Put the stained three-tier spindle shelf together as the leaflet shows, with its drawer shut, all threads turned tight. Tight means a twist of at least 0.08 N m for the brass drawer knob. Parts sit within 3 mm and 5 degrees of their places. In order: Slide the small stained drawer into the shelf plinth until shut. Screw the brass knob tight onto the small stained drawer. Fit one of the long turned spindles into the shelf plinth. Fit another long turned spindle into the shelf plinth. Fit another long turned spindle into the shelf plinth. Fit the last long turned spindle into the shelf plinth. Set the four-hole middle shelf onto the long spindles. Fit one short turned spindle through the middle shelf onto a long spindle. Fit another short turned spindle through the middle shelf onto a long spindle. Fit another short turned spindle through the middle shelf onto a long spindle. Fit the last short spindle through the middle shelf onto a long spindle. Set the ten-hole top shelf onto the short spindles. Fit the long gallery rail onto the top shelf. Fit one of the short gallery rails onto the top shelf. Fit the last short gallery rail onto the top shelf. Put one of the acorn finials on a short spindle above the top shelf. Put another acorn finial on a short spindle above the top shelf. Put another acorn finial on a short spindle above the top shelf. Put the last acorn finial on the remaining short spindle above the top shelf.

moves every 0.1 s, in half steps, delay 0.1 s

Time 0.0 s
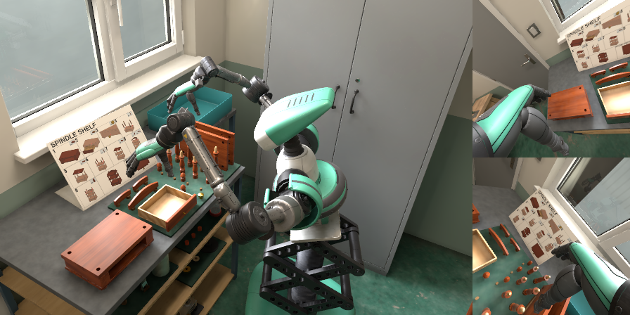C535 R453699612501600500401501514096t515488623i521606624m504606625r487607622l472604602e528693661 L443686494500600501599500487096t515512623i521394624m504394625r487393622l472396602e516691446

hold
R500498500
R503494500
R503488500e498496499 Le505494497
R503484500e498492499 L500500500e507490495
R503482500e501486498 Le509488492
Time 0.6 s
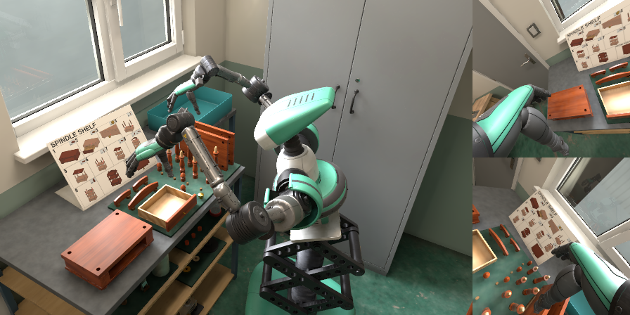C535 R454696612501600500401501514096t515488623i521606624m504606625r487607622l472604602e528692661 L443686494500600501599500487096t515512623i521394624m504394625r487393622l472396602e516690446

R503480500e503482497 L503504500e509488492
R500476500e505478497 Le512484492
R500472500e505474497 Le512480492
R500470500e507470495 Le515476491
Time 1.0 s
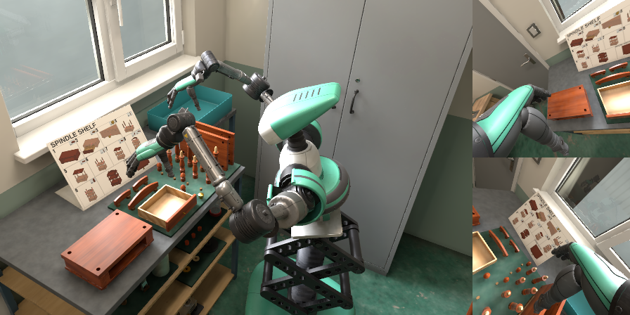C535 R454692612501600500401501514096t515488623i521606624m504606625r487607622l472604602e529688660 L443686494500600501599500487096t515512623i521394624m504394625r487393622l472396602e518687444

R503466500e508466496 Le516474490
R503466500e508464496 Le516474490
R500458500500500503500e509458495 L500500500e518470491
R500460500e508460493 Le518472491
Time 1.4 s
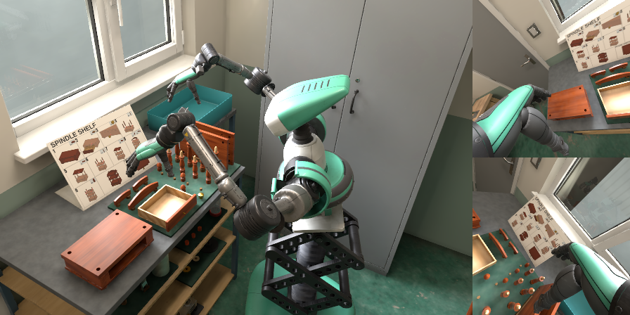C535 R454684612500600501401500514096t515488623i521606624m504606625r487607622l472604602e531680659 L443686494500600500599500487096t515512623i521394624m504394625r487393622l472396602e522681442

R500458500e506460492 Le515472491
R500454500e509454492 Le518466491
R500454500e509454492 Le516468493
R500458500e505458491 Le513472493
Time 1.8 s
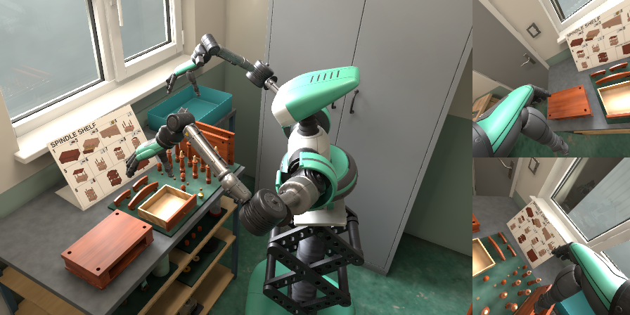C535 R454675612500600501401500513096t515488623i521606624m504606625r487607622l472604602e532671657 L443686494500600501599500487096t515512623i521394624m504394625r487393622l472396602e525675440

R500456500e505456491 Le513470493
R500454500e508452493 Le515464494
R500456500e508454493 Le515464494
R500458500e508454493 L502500501e513466493
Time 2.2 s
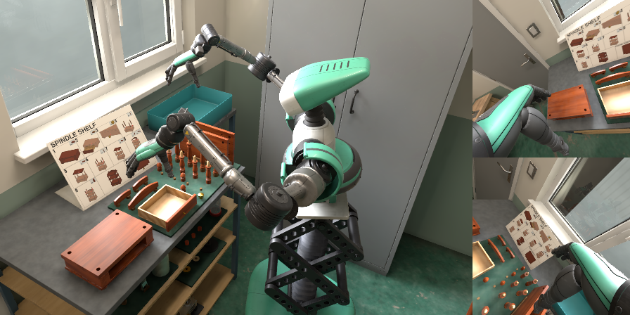C535 R454666612500600501401500514096t515488623i521606624m504606625r487607622l472604602e533664656 L443687494500600501599500487096t515512623i521394624m504394625r487393622l472396602e527670439

R500458500e508454493 Le513466493
R500454500e506452492 Le512464494
R499456502e506454492 Le512464494
R500458500500500500500e505456494 L503500500e511466496
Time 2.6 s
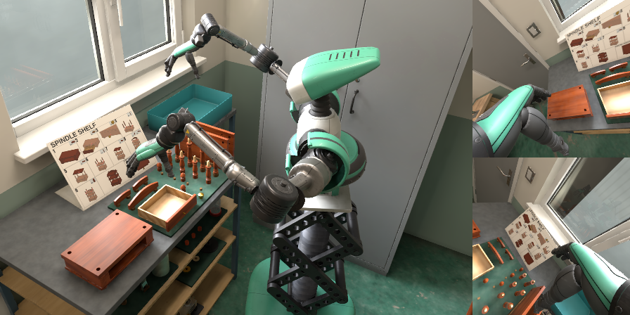C535 R454657612500600501401500514096t515488623i521606624m504606625r487607622l472604602e535654654 L443686494500600500599500487096t515512623i521394624m504394625r487393622l472396602e530663438

R500460500e505456494 Le511466496
R500460500e505458494 Le508466496
R500464500e504462495 Le507468498
R500466500e504462495 Le507468498
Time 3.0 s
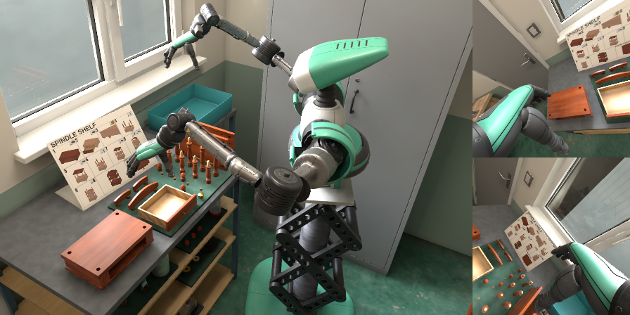C535 R454648612500600501401500514096t515488623i521606624m504606625r487607622l472604602e536644653 L443687494500600500599500487096t515512623i521394624m504394625r487393622l472396602e532654437

R499468502e503464497 L500498500e507470498
R499472502e504466498 L500498500e504470498
R500474500498500499500e503468500 Le504472498
R500478500e501474498 Le504478498
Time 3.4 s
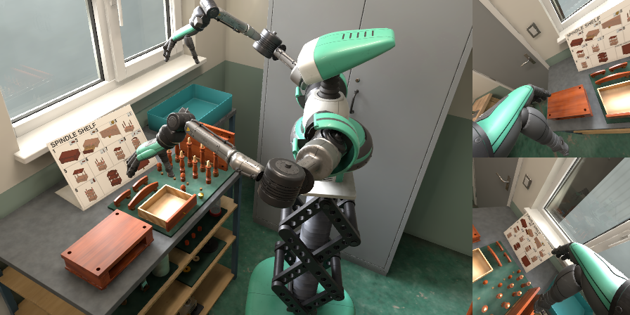C535 R454642612501600500401501514096t515488623i521606624m504606625r487607622l472604602e537636652 L443686494500600500599500487096t515512623i521394624m504394625r487393622l472396602e533648437

R500480500e501480498 Le503484500
R500488500e500488497 L502500501e503490500
R500488500e500490497 Le501492498
R500492500 L500496500
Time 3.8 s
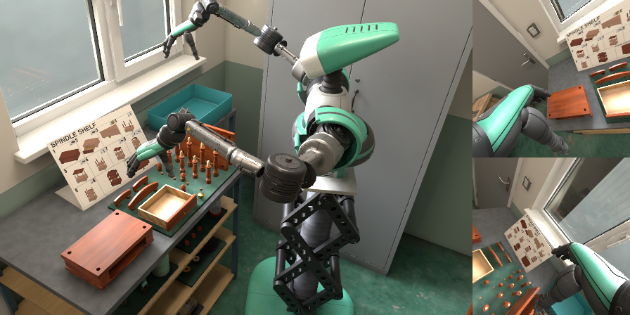C535 R454640612501600500401501514096t515488623i521606624m504606625r487607622l472604602e537634652 L443686494500600500599500487096t515512623i521394624m504394625r487393622l472396602e533645437

R500494500
hold
hold
hold
L502504507502502501500t500495501i500505501m500506500r500506500l500504502
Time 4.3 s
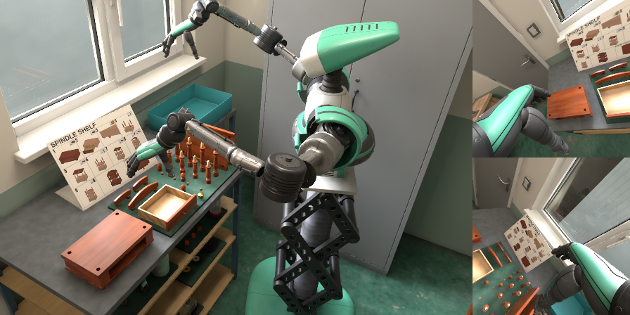C535 R453639612501600500401501514096t515488623i521606624m504606625r487607622l472604602e537633652 L443686494500600500599500487096t515512623i521394624m504394625r487393622l472396602e533645437

L504514514503506503500t500489501i500511501m500511500r500511500l500508504
L508530525503510505500t500489501i500512501m500512500r500512500l500507504
L513544538502514507500t500488500i500512500m500512500r500512500l500505502
L517562552504518511500t500488500i500511500m500512500r500512500l501506503
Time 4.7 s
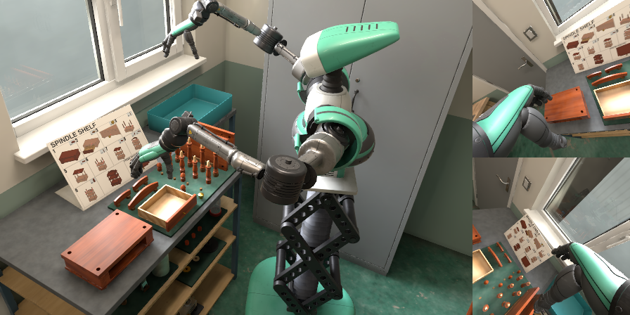C535 R454639612501600500401501514096t515488623i521606624m504606625r487607622l472604602e537633652 L444692499497600502598504481076t515499624i521409626m504408625r488407622l472404606e534647436

L520574562506522512500t500488500i500511500m500512500r500512500l501508503
L520580568507524513500t500488500i500511500m500512500r500512500l500512502e494516501
L520582568507524513500t500489500i500511500m500512500r500512500l500514501
L520582568506526515500t500491500i500505500m500505500r500505500l500511500
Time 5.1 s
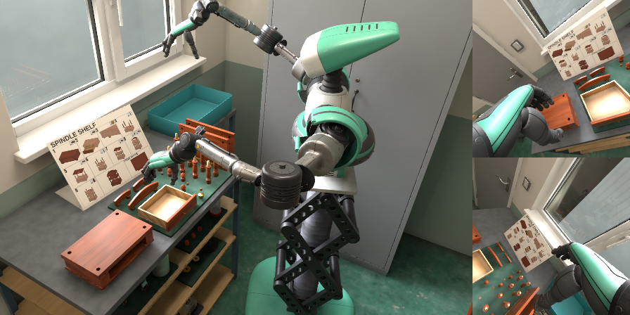C535 R454639612501600500401501514096t515488623i521606624m504606625r487607622l472604602e537633652 L448708512488599507593514465046t515484624i521423626m504423625r488423622l473418609e532651437

L522584569507526513500t500498500i500504500m500504500r500504500l500504500
L520582568509524515500t500498500l500503500
L520582568509524515500t500496499i500505499m500503499
L518584563506524515500t500499500i500501500m500501500l500501500
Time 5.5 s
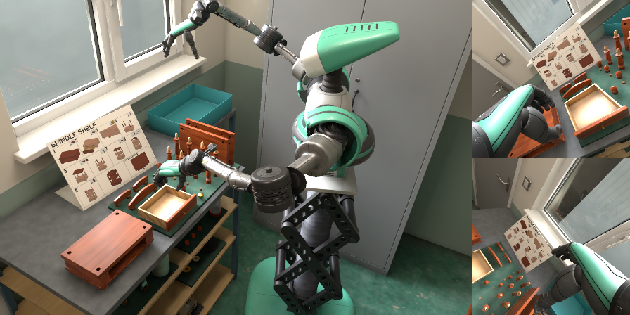C535 R453639612501600500401501514096t515488623i521606624m504606625r487607622l472604602e537633652 L451723525482597514585523452038t515480624i521427626m504427625r488427622l473424609e528656439

L516584559506522512500t500499500l500501500
L514584550506518512500t500501500
L510584542505514509500e487564526
L507578529504510508500e491558524
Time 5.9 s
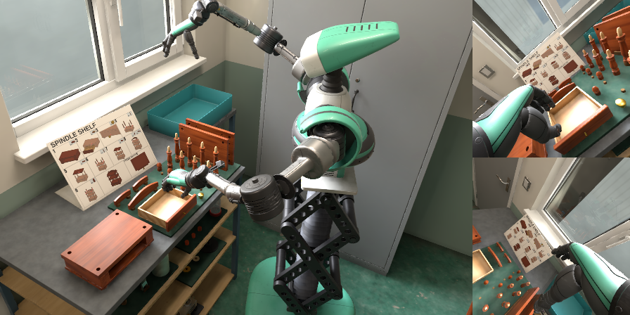C535 R453639612501600500401501514096t515488623i521606624m504606625r487607622l472604602e537633652 L455741537476595520574531441036t515479624i521428626m504428625r488427622l472425609e523667444

L505566519503506505500e497552520
L501552508e503542512
L497528503500502503500
L500512500
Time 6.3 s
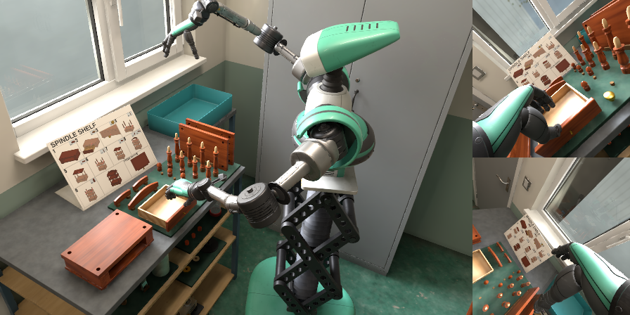C535 R453639612501600500401501514096t515488623i521606624m504606625r487607622l472604602e537633652 L455754540475594523571534439037t515479624i521428626m504428625r488427622l472425609e522677448

L503504500500500500500
hold
hold
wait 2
L500500500
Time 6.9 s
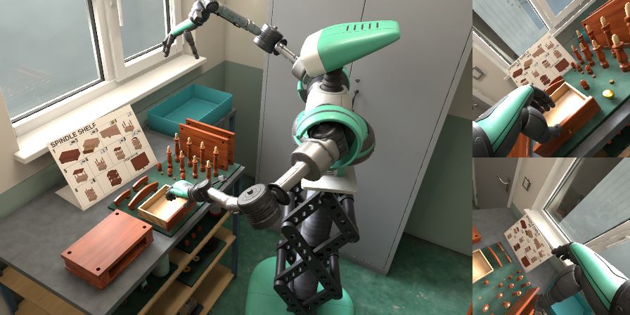C535 R454639612501600500401501514096t515488623i521606624m504606625r487607622l472604602e537633652 L455755540474594523571534438037t515479624i521428626m504428625r488427622l472425609e522679449

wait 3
L496504499
L493510499
L491522498
L493534499
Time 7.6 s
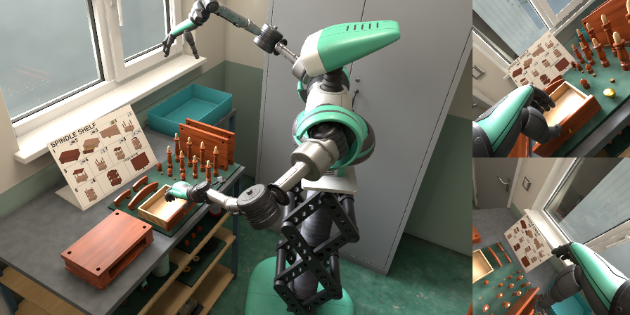C535 R454639612501600500401501514096t515488623i521606624m504606625r487607622l472604602e537633652 L454757540474594523571534438037t515479624i521428626m504428625r488427622l472425609e522680450

L496540499
L500538500
L501528498
L500518500
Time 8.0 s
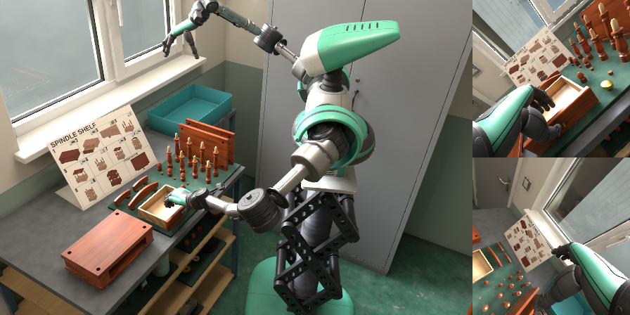C535 R453639612501600500401501514096t515488623i521606624m504606625r487607622l472604602e537633652 L454764540475594523571534438037t515479624i521428626m504428625r488427622l472425609e523685452

L500508500
L500502500
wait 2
Lt500496500i500506500m500505500r500505500l500504500
hold
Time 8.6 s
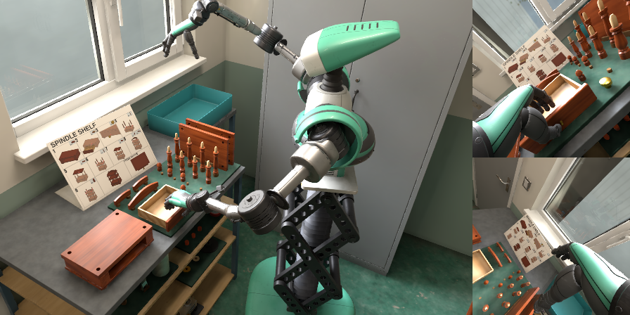C535 R454639612501600500401501514096t515488623i521606624m504606625r487607622l472604602e537633652 L454766540474594523571534438037t515479624i521428626m504428625r488427622l472425609e523687452

Lt500496500i500506500m500505500r500505500l500505500
Lt500497500i500506500m500505500r500505500l500505500
Lt500497500i500506500m500505500r500505500l500505500
Lt500501500i500506500m500505500r500505500l500505500
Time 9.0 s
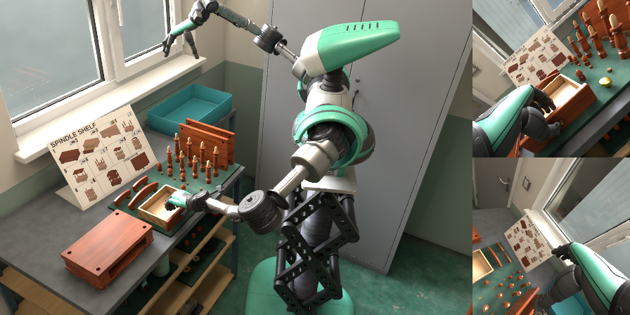C535 R454639612501600500401501514096t515488623i521606624m504606625r487607622l472604602e537633652 L454766540474594523571534438024t515475624i521437626m504435625r488434622l472432609e523687452

Li500506500m500505500r500505500l500506500
Li500506500m500505500r500505500l500506500
Li500507499m500505500r500505500l500506500
Li500507499m500505500r500505500l500506500
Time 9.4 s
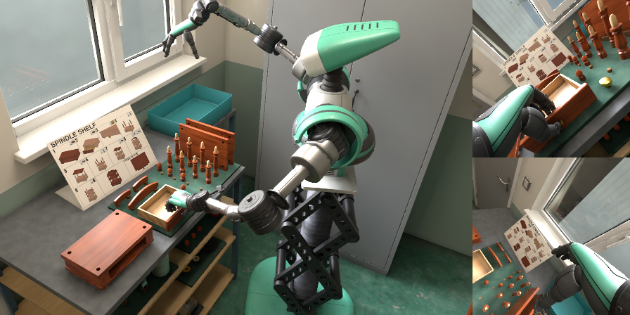C535 R454639612501600500401501514096t515488623i521606624m504606625r487607622l472604602e537633652 L454766540474594523571534438018t515476624i521444626m504441626r488441622l472439609e523687452

Lm500505500r500505500l500506500
Li500500499m500506500r500505500l501505500
Lt500494499i500503499m500501499r500507500l501506500
Lt500489498i499505498m500500498
